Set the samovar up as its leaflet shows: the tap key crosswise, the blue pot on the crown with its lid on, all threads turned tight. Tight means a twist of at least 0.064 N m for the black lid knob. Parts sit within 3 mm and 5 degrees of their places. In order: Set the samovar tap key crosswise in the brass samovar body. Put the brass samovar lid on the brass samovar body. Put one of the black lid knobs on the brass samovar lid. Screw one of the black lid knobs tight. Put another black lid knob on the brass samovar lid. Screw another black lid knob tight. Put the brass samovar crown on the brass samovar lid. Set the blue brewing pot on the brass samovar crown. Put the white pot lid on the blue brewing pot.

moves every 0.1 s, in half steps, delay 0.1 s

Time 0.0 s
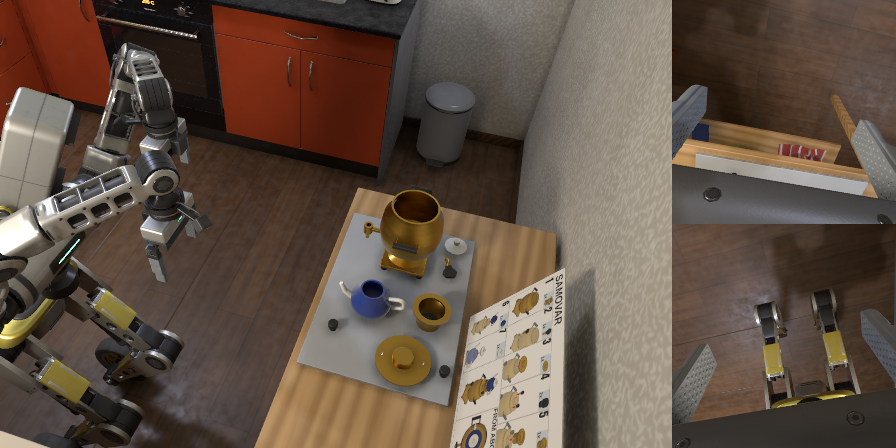C547 R429719428500600500471500404110e367682396 L415719484500600500529500596110e387686547

hold
R500496500 L500496500
R500486500e500486500 L500484500e500486500
R500472500e500468500 L500470500e500468500
R500458500e500458500 L500458500e500458500
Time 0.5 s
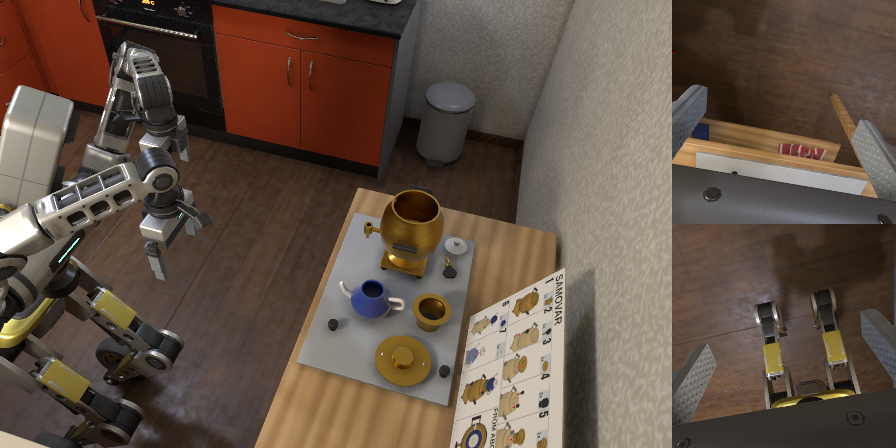C547 R429715428500600500471500404110e367678396 L415715484500600500529500596110e386683547

R500448500e501458503 L500450500e499456497
R500450500e502460504 L500450500e499456497
R500458500e502460501 L498458499e498458499
R500462500e501460498 L500462500e500460500
